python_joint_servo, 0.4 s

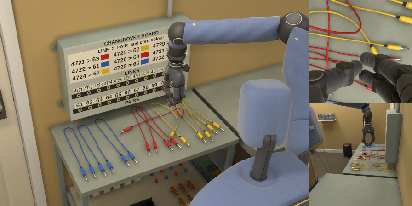R joints 120 33 -121 94 -73 25 -40, 828 -224 167, 0 4 -100, -99 -14 0, 0, tips 0 -8 176, 15 9 178, -15 8 178. Torso joints 597. Base. Camera -484 616 1312, 69 -40 -60, -48 -88 3
arm.servo_j([2.094, 0.580, -2.110, 1.644, -1.273, 0.429, -0.692])
arm.gripper.move(0.000)
arm.move_thumb(0.000, -0.008, 0.176)
arm.move_index(0.015, 0.009, 0.178)
arm.move_middle(-0.015, 0.008, 0.178)
torso.move(0.597)
base.move(0.000, 0.000, 0.000)

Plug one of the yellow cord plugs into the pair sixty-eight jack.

arm.servo_j([2.093, 0.583, -2.116, 1.658, -1.262, 0.426, -0.762])
arm.move_thumb(0.000, -0.013, 0.176)
arm.move_index(0.015, 0.013, 0.178)
arm.move_middle(-0.015, 0.013, 0.178)
